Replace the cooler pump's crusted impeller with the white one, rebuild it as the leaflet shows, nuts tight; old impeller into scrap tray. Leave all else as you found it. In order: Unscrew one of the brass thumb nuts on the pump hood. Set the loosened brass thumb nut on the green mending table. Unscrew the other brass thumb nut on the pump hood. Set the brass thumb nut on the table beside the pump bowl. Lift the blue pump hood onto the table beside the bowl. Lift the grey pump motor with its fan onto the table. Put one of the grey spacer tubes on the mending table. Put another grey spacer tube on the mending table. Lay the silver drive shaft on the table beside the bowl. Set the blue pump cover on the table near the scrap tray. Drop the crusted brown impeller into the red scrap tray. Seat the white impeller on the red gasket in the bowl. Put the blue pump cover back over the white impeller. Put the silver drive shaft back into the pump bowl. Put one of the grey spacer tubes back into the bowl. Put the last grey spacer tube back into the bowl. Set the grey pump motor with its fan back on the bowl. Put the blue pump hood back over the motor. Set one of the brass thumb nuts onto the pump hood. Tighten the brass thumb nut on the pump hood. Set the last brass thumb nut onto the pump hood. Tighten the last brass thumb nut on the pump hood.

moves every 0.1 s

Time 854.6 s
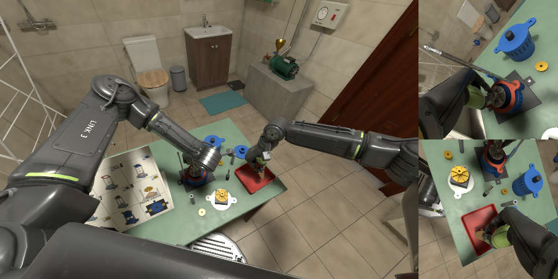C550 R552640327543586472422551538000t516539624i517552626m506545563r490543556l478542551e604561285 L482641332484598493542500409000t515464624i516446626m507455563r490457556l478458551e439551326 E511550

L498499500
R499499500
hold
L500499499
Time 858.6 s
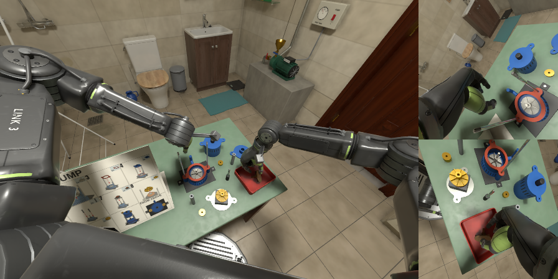C550 R548642326543586472422551538016t515524624i515570625m507542573r490540565l478540559e601562287 L472614343486599501503501400017t515476624i515430625m507457574r490459566l478461559e414534317 E511550

L465462517499518497500
Rm500501501 L459467515499518497500l501500501
Rl501499501 L457471511499519497500e442513448
L454474507499519498500e447521445
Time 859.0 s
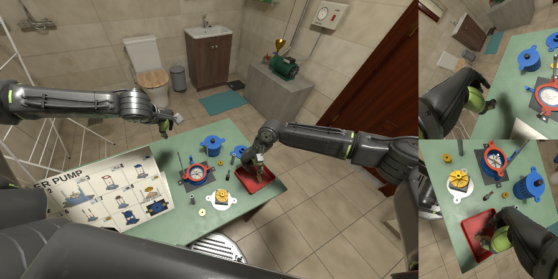C550 R548642326543586472423551538017t515524624i515570625m507543574r490540566l479539559e602562287 L455601349490599502475499403017t515476624i515430625m507457574r490459566l479461560e387535297 E511550

L451477503499518498500e457523445
R501499499 L450481499499518498500e466524446
L449483496499518498500e475525450
L449485493499519498500
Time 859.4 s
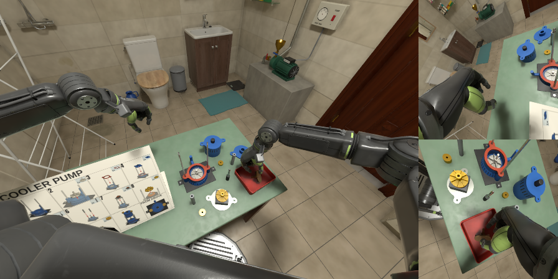C550 R548642326543586472423551538017t515524624i515570625m507543574r490540566l479539560e602562288 L433593348494600502451499413017t515476624i515430625m507457574r490459567l479461560e371546274 E511550

L449484492499519498500
L450484492499519498500
L451482493499519499500
L452480493499518499500
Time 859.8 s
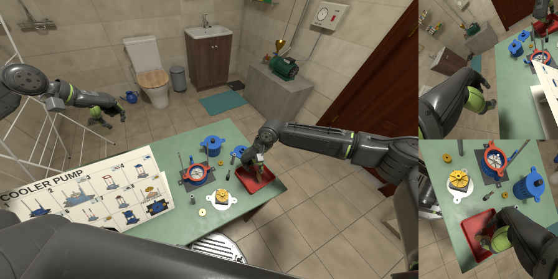C550 R549642327543586472423551538017t515524624i515570625m507543574r490540566l479539560e602562288 L411587345498600502429500430017t515476624i515430625m507457574r490459567l479461560e368554261 E511550

L456479494499517499500
L466481496499513499500
L478486498499509500500
L490492499
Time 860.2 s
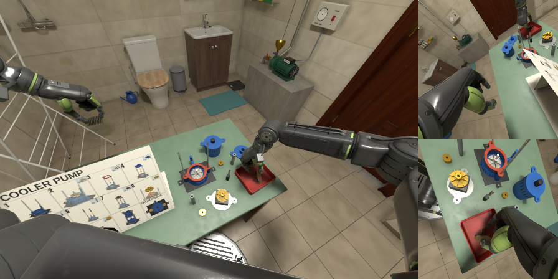C550 R549642327543586472423551538017t515524624i515570625m507543574r490540566l479539560e602562288 L398580344501600501418501443017t515476624i515430625m507457574r490459567l479461560e368554261 E511550

hold
hold
hold
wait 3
L502498498
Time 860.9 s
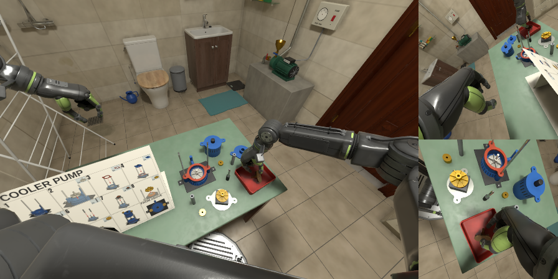C550 R549642326543586472423551538017t515524624i515570625m507543574r490540566l479539560e602562288 L398580344500600501418500443017t515476624i515430625m507457574r490459567l479461560e368553261 E511550

hold
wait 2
Rt500499500i500501500m500500501
Rt500491502i501510502m499501512
Rt500478502i503522502m498511533
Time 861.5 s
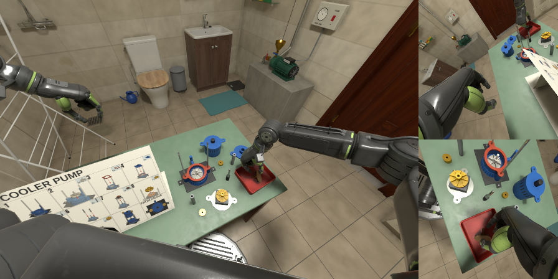C550 R549642326543586472423551538020t515522625i515573626m506543577r490540566l479539560e602562288 L398580344500600501418500443017t515476624i515430625m507457574r490459567l479461560e368553261 E511550

Rt500469499i506530499m497537546
Rt500473496i505523497m500554537
Rt500483497i506515497m502546519
Rm502529503
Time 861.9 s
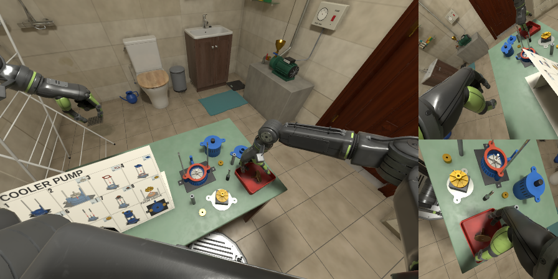C550 R549642326543586472423551538092t515490623i521603625m505592626r490540566l479539560e602562288 L398580344500600501418500443017t515476624i515430625m507457574r490459567l479461560e368553261 E511550

Rm501514500
hold
Rm500503500
Rt500506501i500495501m500497499
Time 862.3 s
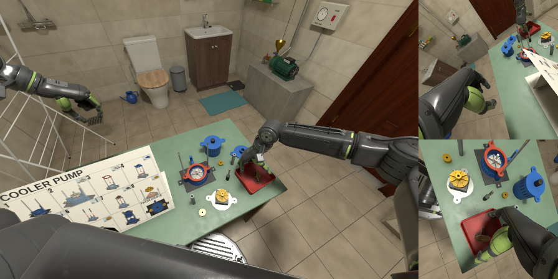C550 R549642326543586472423551538096t515488623i524606624m506606626r490540566l479539560e602562288 L398580344500600501418500443017t515476624i515430625m507457574r490459567l479461560e368553261 E511550

R503494504502503501500t500517501i500485501m500488499
R506487510505506502500t500516501i500485501m500488500
R508483517508510503500t500513500i500488500m500487500
R509482523510513504500i500488500m500487500
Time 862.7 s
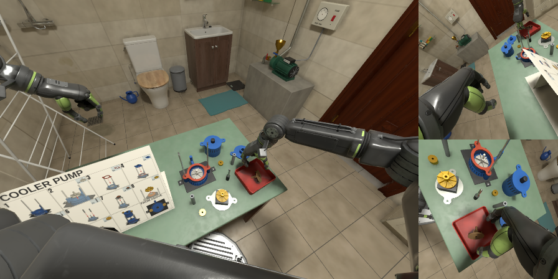C550 R551637332537590475426545550069t515506624i524589625m506591625r490540566l479539560e605560286 L398580344500600501418500443017t515476624i515430625m507457574r490459567l479461560e368553261 E511550

R505486527511514504500t500508500i500495500m500488500
R501493530511514504500i500495500m500495500
R496501530512514504500t500503500i500499500m501500500e494502505 L500499499
R493508529512514504500t500505500i500496500m500499500r500500499l500500499
